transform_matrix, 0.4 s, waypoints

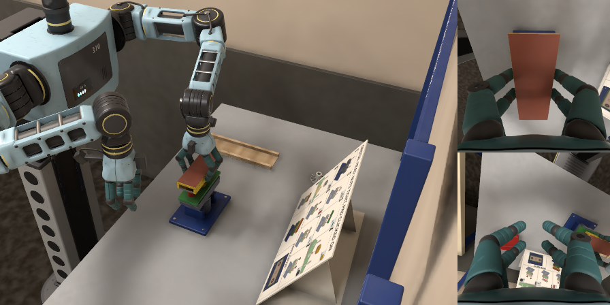R 431 -294 299, 0 0 -100, -39 92 0, 24, tips 19 -19 131, 19 21 131, -19 21 131, -19 -21 131. L 452 -1 159, 0 0 -100, 100 0 0, 50, tips 19 33 130, 19 -33 131, -19 -33 131, -19 33 131. Base. Camera 942 -877 1035, -32 71 -63, 90 43 1
right matrix: -0.919 -0.394 -0.002 0.431 -0.394 0.919 0.000 -0.294 0.001 0.001 -1.000 0.299; gripper: 0.024; thumb: 0.019 -0.019 0.131; index: 0.019 0.021 0.131; middle: -0.019 0.021 0.131; ring: -0.019 -0.021 0.131
left matrix: 0.004 1.000 -0.002 0.452 1.000 -0.004 -0.003 -0.001 -0.003 -0.002 -1.000 0.159; gripper: 0.050; thumb: 0.019 0.033 0.130; index: 0.019 -0.033 0.131; middle: -0.019 -0.033 0.131; ring: -0.019 0.033 0.131
base: 0.000 0.000 0.000

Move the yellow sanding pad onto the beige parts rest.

right matrix: -0.919 -0.394 -0.002 0.432 -0.394 0.919 0.000 -0.286 0.002 0.001 -1.000 0.296; gripper: 0.009; index: 0.019 0.019 0.131; middle: -0.019 0.019 0.131; ring: -0.019 -0.019 0.131
left matrix: 0.004 1.000 -0.001 0.451 1.000 -0.004 -0.003 -0.002 -0.003 -0.001 -1.000 0.169; gripper: 0.036; thumb: 0.019 0.007 0.123; index: 0.019 0.005 0.116; middle: -0.019 0.005 0.116; ring: -0.019 -0.005 0.116
